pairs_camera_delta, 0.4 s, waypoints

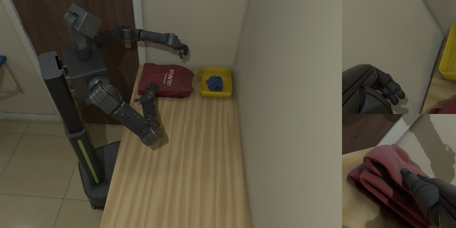R -132 -112 1742, 4 35 93, 14 -93 34, 25, tips 47 87 62, 22 121 81, 3 130 85, -14 122 81, -33 105 70. L 85 -391 1775, 5 60 80, -65 63 -43, 30, tips 12 -18 104, 18 -60 105, 3 -60 105, -10 -61 102, -23 -62 91. Base. Camera 1265, 1 -65 -76

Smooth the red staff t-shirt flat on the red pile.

R: position x=+0 y=-18 z=-22 rotation rx=-0.2 ry=+0.0 rz=+0.1 grip=-1 thumb thumb_x=+0 thumb_y=+0 thumb_z=+0 index index_x=+1 index_y=+0 index_z=+0 middle middle_x=+1 middle_y=-1 middle_z=+1 ring ring_x=+0 ring_y=-1 ring_z=+1 little little_x=+0 little_y=+0 little_z=+0 | L: position x=+0 y=+0 z=+0 grip=-1 thumb thumb_x=+0 thumb_y=+0 thumb_z=+0 index index_x=+0 index_y=+0 index_z=+0 middle middle_x=+0 middle_y=+0 middle_z=+0 ring ring_x=+0 ring_y=+0 ring_z=+0 little little_x=+0 little_y=+0 little_z=+1 | base forward=+0 left=+0 turn_left=+0.0
